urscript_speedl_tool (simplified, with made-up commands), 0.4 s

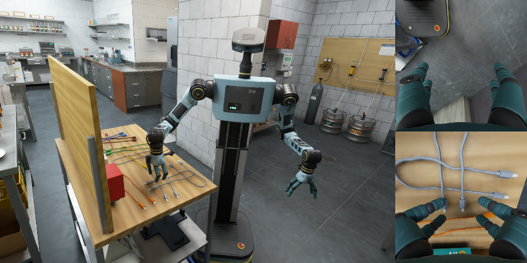R -166 623 882, -1 100 0, 56 0 -83, 51, tips 19 -32 116, 19 36 121, -19 36 121, -19 -36 121. L 581 705 911, 0 100 0, 100 0 -6, 112, tips 19 66 131, 19 -66 131, -19 -66 131, -19 66 131. Base. Camera 1540, 2 39 92, 100 -5 0

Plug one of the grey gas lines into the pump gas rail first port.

right: speedl(in_tool([0.001, 0.002, 0.000, 0.01, 0.00, 0.00]), a=5)
right: rq_move(175)
right: set_thumb([0.000, 0.007, -0.002])
right: set_index([0.000, -0.014, -0.006])
right: set_middle([0.000, -0.014, -0.006])
right: set_ring([0.000, 0.013, -0.006])
left: speedl(in_tool([0.000, 0.000, 0.000, 0.00, 0.00, 0.00]), a=5)
left: rq_move(0)
left: set_thumb([0.000, 0.000, 0.000])
left: set_index([0.000, 0.000, 0.000])
left: set_middle([0.000, 0.000, 0.000])
left: set_ring([0.000, 0.000, 0.000])
set_base([0.000, 0.000, 0.000])
